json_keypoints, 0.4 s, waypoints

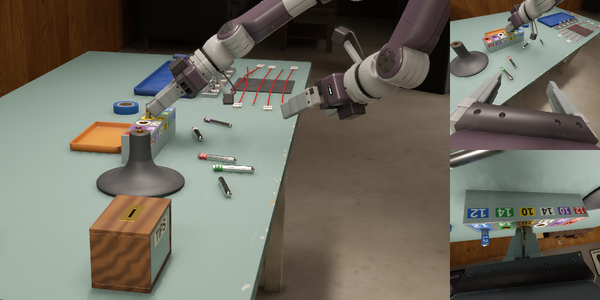R 767 -124 900, 74 20 -64, -27 96 -1, 9. L 447 64 962, 60 -62 -50, -75 -65 -9, 94. Camera 482 1337 1296, 9 -95 -31, -100 -10 2
{"right": {"points": [678.7, -148.5, 976.8, 771.3, -138.3, 899.7, 763.6, -110.6, 899.6]}, "left": {"points": [375.0, 138.2, 1022.8, 404.6, 26.6, 957.0, 490.2, 101.2, 967.8]}}

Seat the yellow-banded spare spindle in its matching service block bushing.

{"right": {"points": [678.6, -148.6, 973.6, 771.7, -144.4, 895.2, 760.8, -105.0, 895.1]}, "left": {"points": [377.1, 138.0, 1022.1, 406.7, 26.4, 956.3, 492.2, 101.0, 967.0]}}
